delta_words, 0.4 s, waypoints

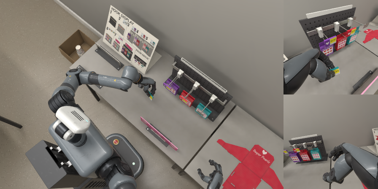R 259 1283 73, -34 67 66, 85 -7 52, 53, tips 16 12 124, 27 82 125, 6 82 125, -13 40 66. L -14 1371 498, 8 86 -51, -79 -26 -56, 3, tips 16 -37 123, 24 -56 125, 6 -57 124, -14 -43 56. Base. Camera 1584, -5 94 34, 100 5 0

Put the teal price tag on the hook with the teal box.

R tipaway 0 open 1t500500500i500500500m500500500r500500500 L right 116 up 56 near 83 tipaway 7 ccw 5 tipright 2 close 3t502488496i499508497m500505498r500500500 B500500500
